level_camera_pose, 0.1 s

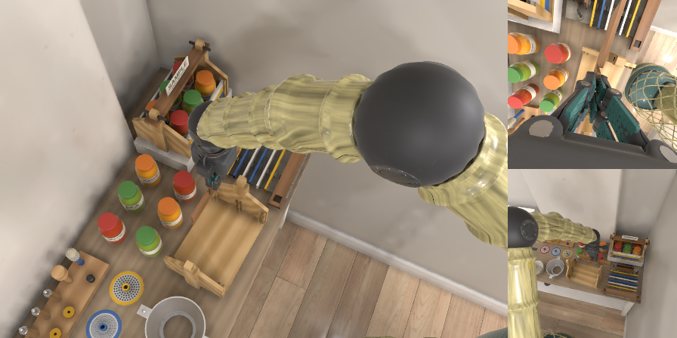R -47 981 452, 0 100 1, 89 0 -46, 4. Camera 2003, 3 90 43, 100 -4 0
R488745363500600501589500454004

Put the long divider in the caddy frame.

R488742351500600500588500453000
